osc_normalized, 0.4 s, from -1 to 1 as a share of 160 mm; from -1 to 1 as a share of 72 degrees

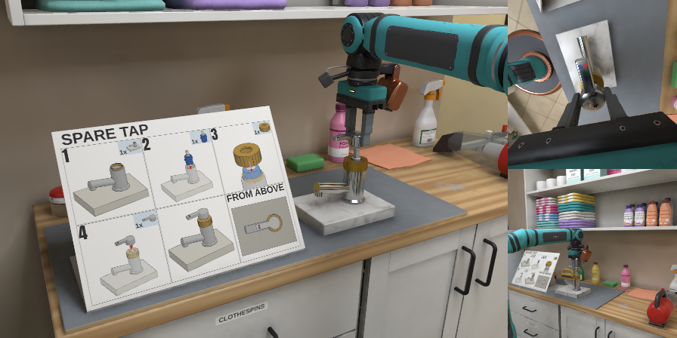R 541 -9 191, 0 0 -100, 100 7 0, 41. Base. Camera -275 599 486, 86 -37 -35, -40 -92 0

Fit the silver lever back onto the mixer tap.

[0.000, -0.002, -0.030, 0.000, 0.000, 0.000, 0.43, 0.000, 0.000, 0.000]
